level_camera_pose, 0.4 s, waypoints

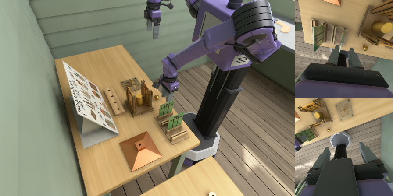R 37 417 906, 0 100 0, -30 0 95, 94. L 115 635 622, 0 100 0, -50 0 87, 32. Base. Camera 806, 2 72 69, 100 -2 0
R509604477500600500470500595094 L529659406500600500450500587032 B500500500

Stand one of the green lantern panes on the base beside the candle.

L530670404500600500456500590032
